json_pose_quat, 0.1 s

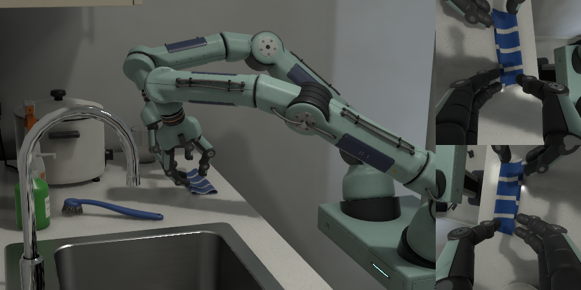R 599 -286 970, -32 26 -91, 95 9 -31, 28, tips 0 -26 177, 15 25 178, -15 24 178. L 597 -149 964, -33 -26 -91, -94 7 33, 28, tips 0 26 176, 15 -25 178, -15 -24 178. Camera 1055 1606 1544, -28 -92 -27, -96 29 1
{"right": {"position": [0.599, -0.286, 0.970], "rotation": [0.213, -0.674, -0.708, 0.018], "gripper": 0.028, "thumb": [0.000, -0.026, 0.177], "index": [0.015, 0.025, 0.178], "middle": [-0.015, 0.024, 0.178]}, "left": {"position": [0.597, -0.149, 0.964], "rotation": [0.216, 0.680, -0.700, -0.023], "gripper": 0.028, "thumb": [0.000, 0.026, 0.176], "index": [0.015, -0.025, 0.178], "middle": [-0.015, -0.024, 0.178]}}

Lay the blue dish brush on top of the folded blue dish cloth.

{"right": {"position": [0.579, -0.291, 1.002], "rotation": [0.190, -0.681, -0.707, -0.019], "gripper": 0.029}, "left": {"position": [0.588, -0.148, 0.986], "rotation": [0.206, 0.710, -0.673, 0.000], "thumb": [0.000, 0.026, 0.177]}}
